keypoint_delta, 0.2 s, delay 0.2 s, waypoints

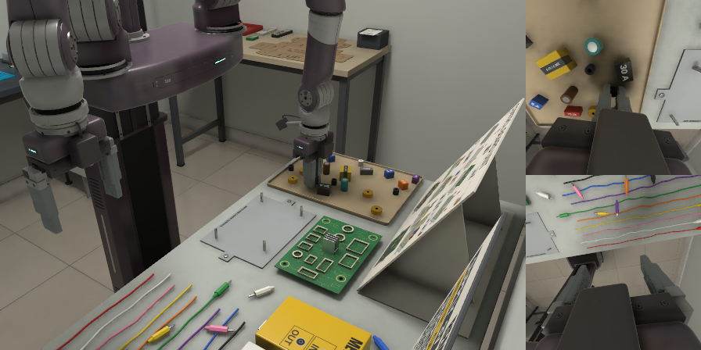R -264 363 560, 0 100 1, -57 1 -82, 94. L 110 585 995, 0 100 0, -71 0 -71, 13. Base. Camera 606, -1 50 87, 100 2 0

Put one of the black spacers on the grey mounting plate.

R501501500499501497499499498 L500494501509499508491499490 B501500500
